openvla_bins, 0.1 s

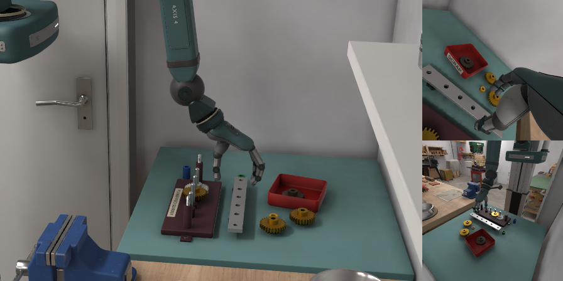R 56 82 1607, -3 93 37, 99 7 -8, 67, tips 15 6 125, 21 88 126, 4 88 126. Camera 775, 3 -93 -37

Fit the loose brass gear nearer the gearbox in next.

143 134 120 128 131 130 177 128 128 128 128 128 128 128 128 128
